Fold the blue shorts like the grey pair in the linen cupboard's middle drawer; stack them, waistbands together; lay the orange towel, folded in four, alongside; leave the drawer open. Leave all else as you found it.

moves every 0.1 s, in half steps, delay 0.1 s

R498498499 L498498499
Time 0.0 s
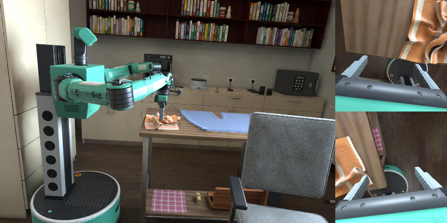C515 R500585547500600500500500400110e459540464 L479579664499600500499500400110e423536736

B500500498
B500500494
B500500487
B500500480
B500500473
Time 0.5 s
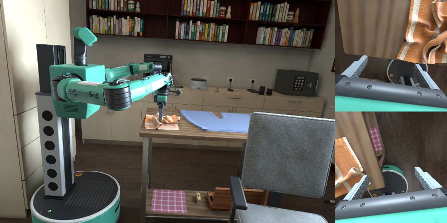C515 R499585544499600500497500400110e457540462 L481579661499600500496500400110e426536735

B500500468
B500500461
B500500455
B500500450
B500500445
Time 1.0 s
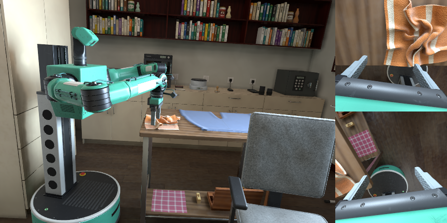C515 R492585524499600500483500401110e440540450 L491579643499600500482500402110e445536725

B500500439
B500500435
B500500432
B500500426
B500500424
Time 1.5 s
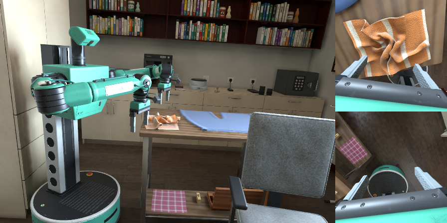C515 R473585495500600500460500408110e406540436 L501579610499600501459500409110e475536702

B500500421
B500500420
B500500418
B500500415
B500500414
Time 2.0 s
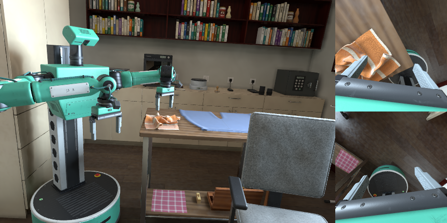C515 R441585465500600501434500425110e361540429 L502579567499600501434500425110e505536663

B500500415
B500500415
B500500417
B500500418
B500500421
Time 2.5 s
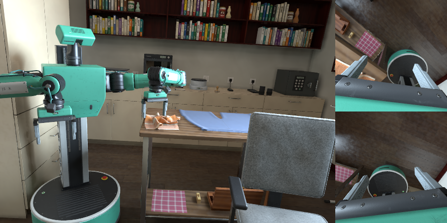C515 R399585446500600501414500449110e311540437 L489579523500600501413500450110e522536613

B500500422
B500500425
B500500427
B500500433
B500500437
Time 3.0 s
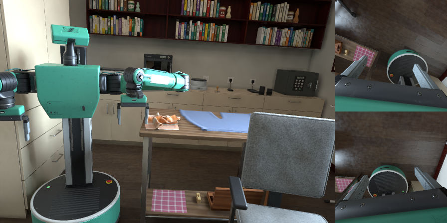C515 R358585440500600501403500476110e271540458 L466579489500600501403500477110e523536565

B500500442
B500500446
B500500451
B500500457
B500500464
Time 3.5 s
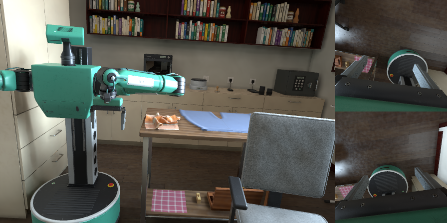C515 R329585444500600501400500496110e245540480 L444579469500600501400500497110e515536531

B500500470
B500500476
B500500483
B500500489
hold
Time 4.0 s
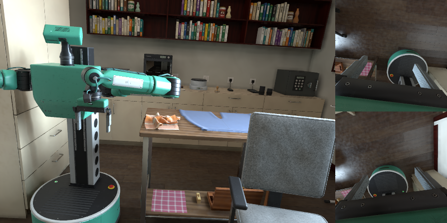C515 R316585448500600501400500506110e235540493 L433579462500600501400500507110e509536515

hold
hold
L501510496495494504500
L502524489492486509495
L506536484488480514500
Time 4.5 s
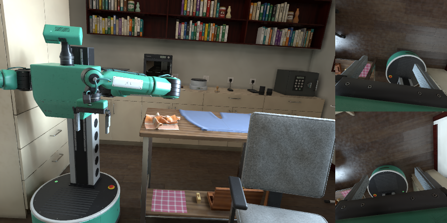C515 R315585448500600501400500506110e234540494 L433580461498600499400498504110e509537514

L509544480484476516497
L508548477483472518500
L508548477483472518497
L508548477483472518500
L510548475482472519500
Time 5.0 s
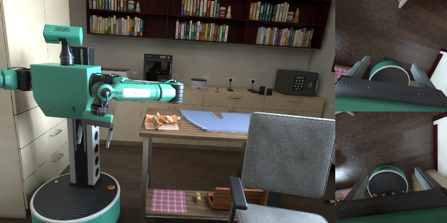C515 R315585448500600501400500506110e234540494 L435593455485597483403482481100e514543523

L510546475482472517500
L511548476482472517494
L508548477483472518500
L510546475483472518500
L511546476482472519500
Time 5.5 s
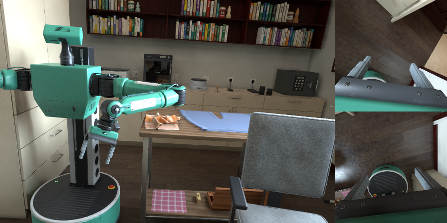C515 R315585448500600501400500506110e234540494 L438607448477590463416463461094e517548532

L513544477480474518495
L511544476482474517500
L511546476483472518497
L513546477483472518500
L515546478483472518497
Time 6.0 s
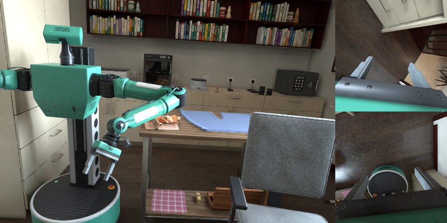C515 R315585448500600501400500506110e234540494 L442620441475578443436443449086e518552536

L513544477483472518500e495516487
L514544476483472518497e494518484
L514544476483472518500
L513546477483472518497
L515546478482472517500
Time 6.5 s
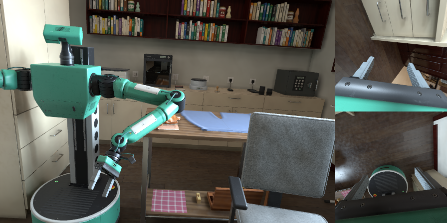C515 R315585448500600501400500506110e234540494 L446633434480565426461426446077e517557534

L513542477482472517497
L507530483486480514500e488556497
L505520489491486510500e492562516
L507518493493488507500e490568525
L507516493493488507500e488568525
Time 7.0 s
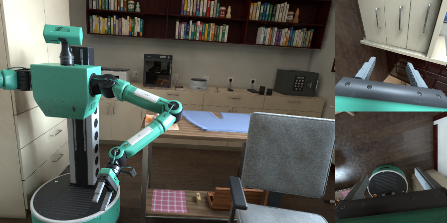C515 R315585448500600501400500506110e234540494 L448643429488553416481416450074e515571533

L508518491493486507500e484570528
L511526488491482510497e474590535
L513532487488480511500e462604542
L514528490489482509500e462592539
L510518492493488507500e468566529
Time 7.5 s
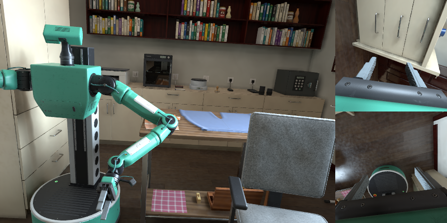C515 R315585448500600501400500506110e234540494 L451650426497545411496411455071e509593542

L504508498495494504500e481534514
hold
hold
hold
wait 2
L497496501
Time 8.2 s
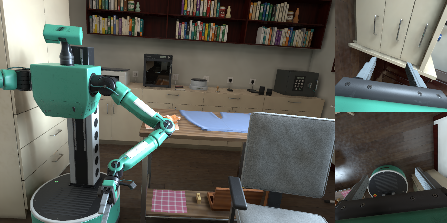C515 R315585448500600501400500506110e234540494 L452652425499542409500409458071e505601546

L496494502
hold
hold
hold
L494482506500504493500e503496499
L489464509503510485505e509490501
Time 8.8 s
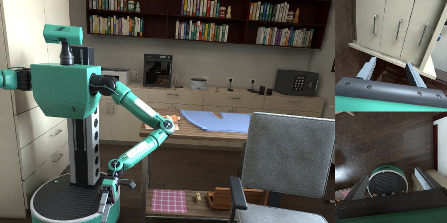C515 R315585448500600501400500506110e234540494 L452652425499542409500409458071e505601546

L483446515503514478500e513480502
L478434519502518472505e517472500
L477428520503520471500e523456491
L477428520504520469503
L478428519504520469500
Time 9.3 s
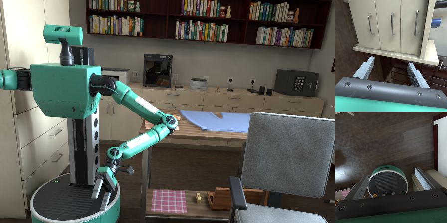C515 R315585448500600501400500506110e234540494 L447637429496545411475413457079e509594546

L478428519503520471504
L477430520503520471500
L477428520503520471503
L477428520504520469500
L477428520504520469503
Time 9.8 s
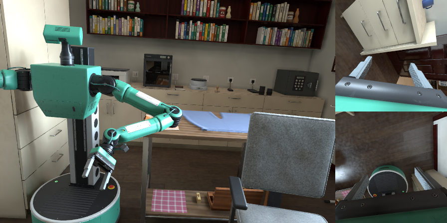C515 R315585448500600501400500506110e234540494 L441619434493550413444426462089e515579542

L477430520503522471500
L478430519503522471504
L477428520503520471500
L477428520504520469503
L478430519504520469500e497482472
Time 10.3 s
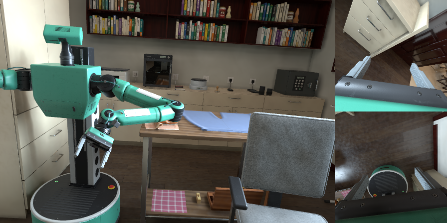C515 R315585448500600501400500506110e234540494 L436600439491555417419447474096e516571538

L479430520503520471504
L478428522503520471500
L478428522503520471503
L477430520503520471500
L478432519503520471503
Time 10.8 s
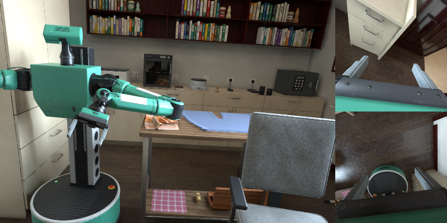C515 R315585448500600501400500506110e234540494 L430581444492560420404473489106e515567530

L479434517502518472500
L483442515502516475500
L487454513503512481500
L491468510502508487500
L494482508500504493500
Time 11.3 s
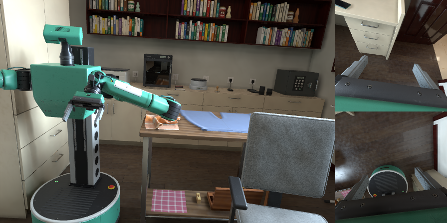C515 R315585448500600501400500506110e234540494 L425565448494564423400497505109e510564518

hold
hold
hold
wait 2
L499500502
hold
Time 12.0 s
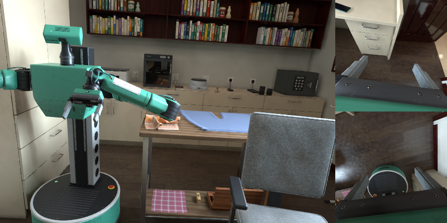C515 R315585448500600501400500506110e234540494 L425563449495564424400500506109e509564516

hold
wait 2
B500500504
B500500510
B500500515
B500500520
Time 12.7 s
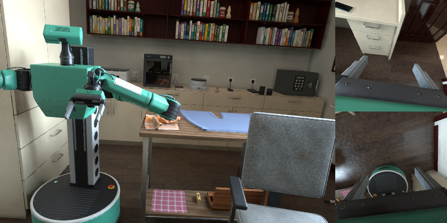C515 R318585447500600501400500504110e236540492 L427563450497564424400500504109e510564518

B500500525
B500500530
B500500535
B500500539
B500500544
